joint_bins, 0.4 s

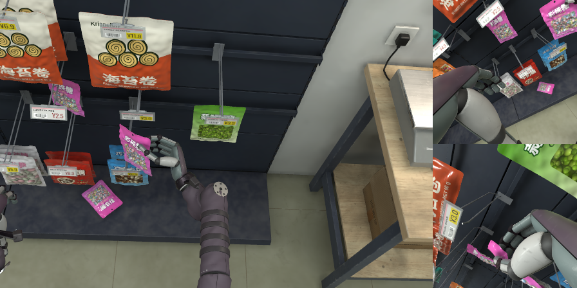R joints -45 -1 -49 97 92 43 -17, 596 -134 811, 23 95 19, 97 -24 4, 0, tips 16 35 140, 21 51 141, 4 48 140, -13 44 136, -27 46 121. L joints -42 -13 17 81 -40 104 44, 320 172 860, 0 0 -100, -100 -9 0, 114, tips 15 24 137, 21 -109 141, 4 -109 140, -13 -110 136, -28 -111 118. Torso joints 19. Camera -78 -208 1960, 51 -11 -85, -1 -99 12

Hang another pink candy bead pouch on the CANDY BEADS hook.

122 150 144 115 151 119 133 0 128 128 128 128 128 128 128 128 128 128 128 128 128 128 128 128 128 128 128 128 128 128 255 128 128 128 128 128 128 128 128 128 128 128 128 128 128 128 128
